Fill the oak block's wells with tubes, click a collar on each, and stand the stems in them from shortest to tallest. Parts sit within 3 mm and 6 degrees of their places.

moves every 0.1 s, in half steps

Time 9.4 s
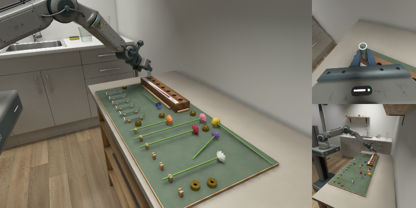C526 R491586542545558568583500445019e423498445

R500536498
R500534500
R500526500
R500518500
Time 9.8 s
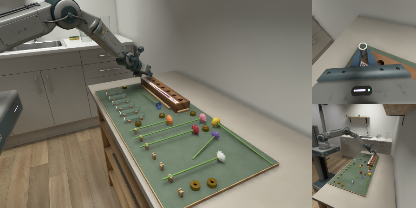C526 R491593542545558568583500445019e424503446

hold
hold
R500502498500500500517
hold
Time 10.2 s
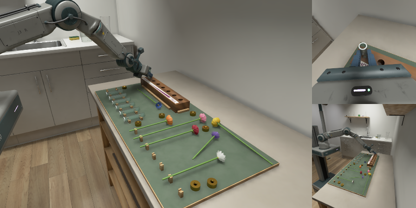C526 R490594542545558568583500445020e424504446

hold
hold
R500496500
R497490495
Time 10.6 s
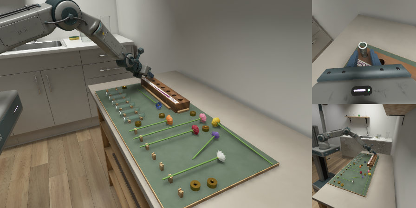C526 R490594542545558568583500445036e424504446

R491482486498500498500
R479468470492492493500
R466460458484480485500
R459464452472464476500
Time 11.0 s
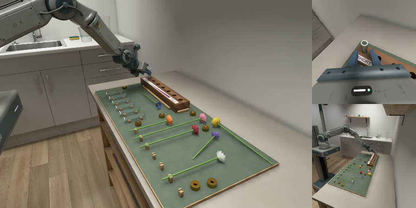C526 R487589537544559568585495448036e421493443

R451476454462452467500
R448488458457448464500
R449494462457446464500
R451498466457446464500
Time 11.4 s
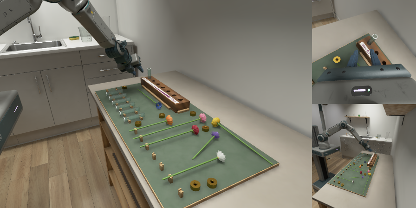C526 R475584527535569564592461492036e419481438

R456502467457446464500
R454504469457446462500
R456504469457446462500
R457504471457446464500
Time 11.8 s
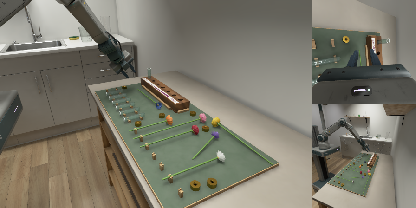C526 R466584520531578554570443542036e414475436

R457506471457448464500
R457508471457448464500
R455510471457446464500
R456510469459446464500
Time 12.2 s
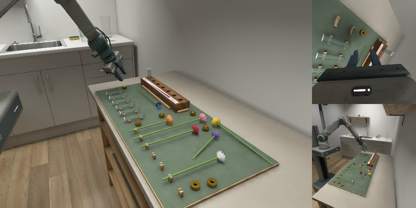C526 R457586514534584542536447577036e407470438

R456512467459448464500
R450514470459448464500e434488533
R452518468459450464500e438494532
R454524467462452466500e445498531
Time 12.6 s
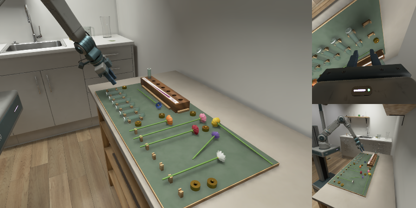C526 R447589507542585531488471595036e393467445

R457528471464458469500
R471530480474468477500
R487528489485480487500
R497516495492490493500
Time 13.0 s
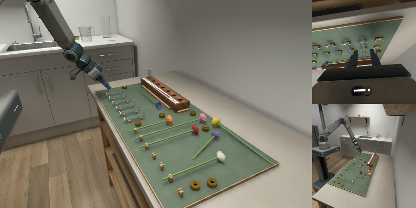C526 R440595502551582525457499590036e387469450

hold
R500500500
hold
hold
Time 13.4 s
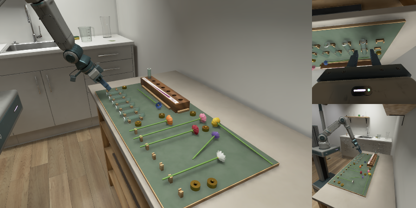C526 R440596502552582525456500590036e387470451

hold
R509514504
R518530508
R523536509
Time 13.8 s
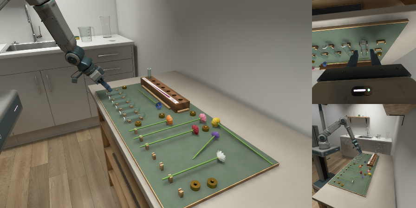C526 R441598502552582525456500590036e389473452

R520530508
R514520507500500500500
R509514504
R505506503
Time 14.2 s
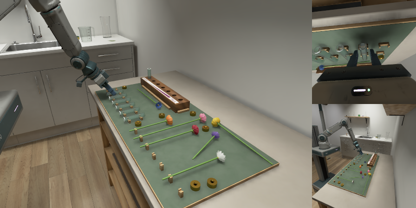C526 R445604504551582525456500590036e392477454

hold
hold
R500500500500500500478
hold
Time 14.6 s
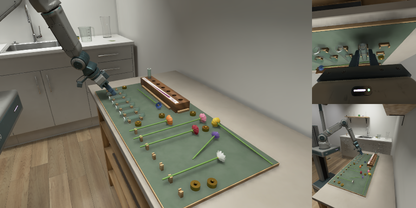C526 R445604504551582525456500590018e392478455

hold
hold
R500498498
R500486500501502504494
R502472502506508507500
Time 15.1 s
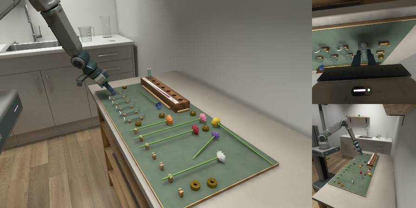C526 R445602505550583525457499590019e392477454

R513458505515520513500
R525452511525532521500
R534454515533542528500
R539458520536546531500
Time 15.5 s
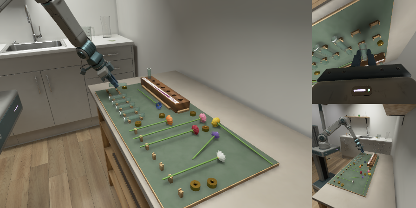C526 R450593507544585529484476596019e394471449

R546464521538550534500
R550468522543554538500
R550472522546556539500
R548474524546556539500
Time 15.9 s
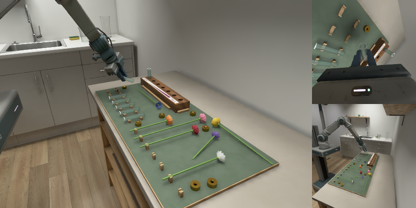C526 R460587511535585539526452584019e409471437

R550478524546558539500
R550480524546558541500
R550482524546558541500
R552482523548558539500
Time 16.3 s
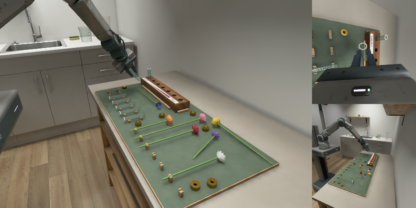C526 R472582517530578554575445537019e421475429

R551486526546558539500
R553486527546558539500
R557488526546558539500
R561490527545558537500
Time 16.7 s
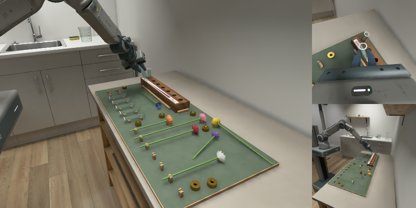C526 R482580522535569564593464489019e426481428

R564496531543556538500
R564504531540552534500
R550514522530538526500
R528520514520524516500
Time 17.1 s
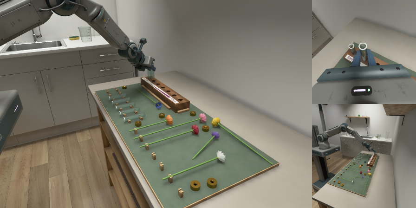C526 R496581529544559568585498447019e430491432

R512512506510512506500
R502504502
R500500498500500500500
R500500498
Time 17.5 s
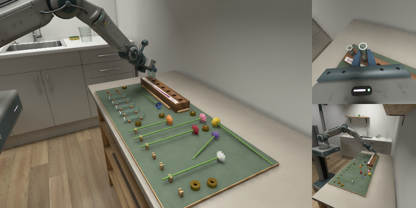C526 R497582529545558568583500444019e430493433

hold
R498500500
R498508500
R500516500
R500526500
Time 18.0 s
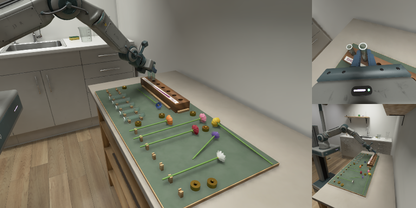C526 R497584529545558568583500444019e430494433

R500532500
R500536500
R500536500
R500526500
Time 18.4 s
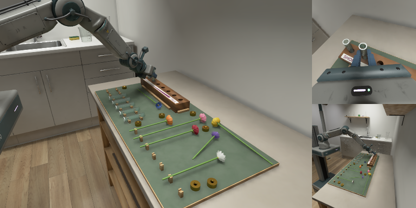C526 R497591529545558568583500444019e431499435

R500518498
hold
hold
R500502500500500500517
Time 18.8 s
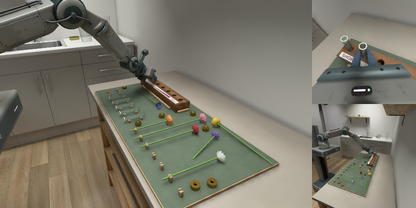C526 R497594529545558568583500444019e432501435

hold
hold
R500498500
R500496498
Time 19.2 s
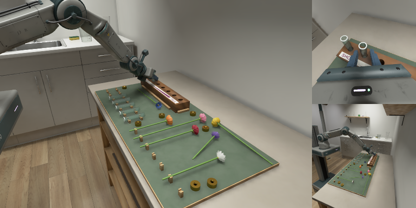C526 R497594529545558568583500444036e432501435

R496490493
R490482484498498498500
R477468470492490492500
R466458458482478485500
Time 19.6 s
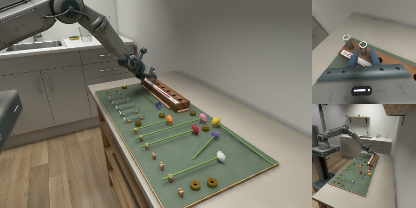C526 R494590526545559568585497447036e431495433

R455464455472464476500
R451476454462452467500
R448488458457446464500
R450494460457446462500
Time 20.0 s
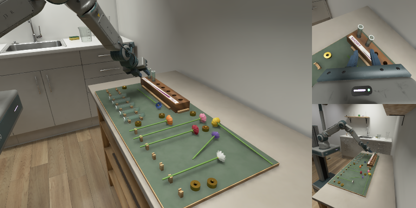C526 R484584516536567565593467481036e427481427

R453498463457446462500
R454500467457446464500
R456502469457446464500
R458504468457446462500
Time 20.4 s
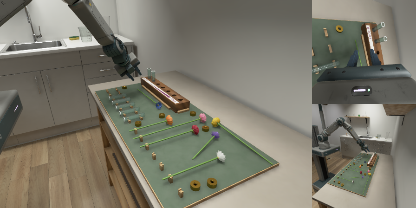C526 R474584509531577556577445532036e421473426

R456506469457446462500
R455506471457446464500
R457508471457448464500
R459508470459450464500
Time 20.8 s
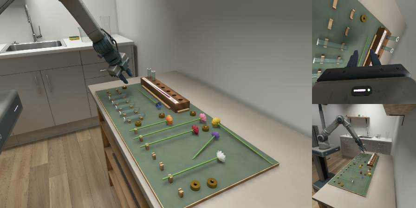C526 R465585502533584543539446574036e410467432

R459510474462452467500
R462510476467458471500
R468512474470462474500
R465510481472464476500
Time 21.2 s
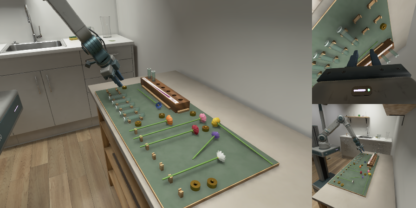C526 R457587496540585534500463593036e390466446

R466514477472466477500
R464516475472466476500
R461522474472464474500
R464526477472466476500
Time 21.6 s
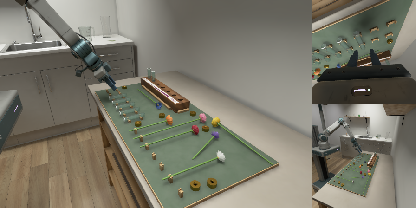C526 R449591491547584528470486594036e366474459

R480526484477474480500
R494522491487484489500
R500514498495492495500
R500504500
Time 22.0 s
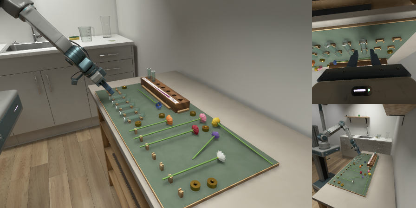C526 R446595489551582525456500590036e355484466

hold
hold
R509516504
R518530508
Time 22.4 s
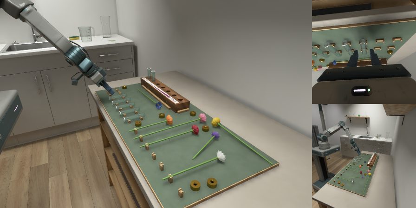C526 R447596489551582525456500590036e355485467

R523536509
R521530510
R515522505
R509516504
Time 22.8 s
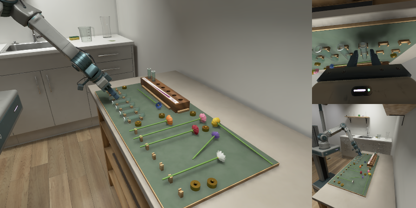C526 R451603491551582525456500590036e359492470

hold
hold
hold
hold
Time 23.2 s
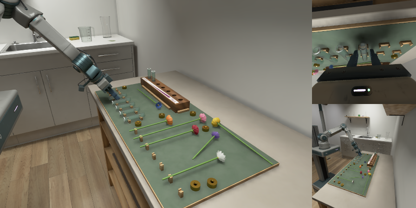C526 R452604491551582525456500590036e359493471

R500500500498500498478
hold
R500500500500500500500
hold
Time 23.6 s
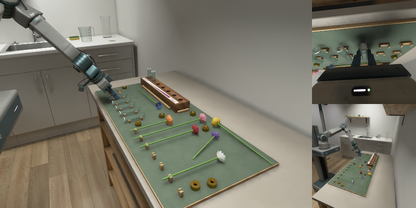C526 R452604491552582524456501590019e359493471

R500498500500500500494
R500488500502502502500
R502476502507506505500
R511462504517518511500
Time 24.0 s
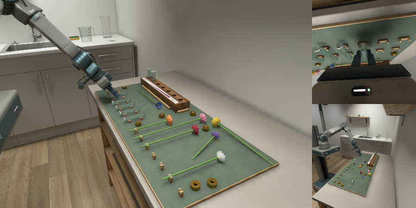C526 R452600491551582526459496591019e360490469

R522454507527532519500
R534452515534544525500
R543454519541550528500
R546460521545552529500
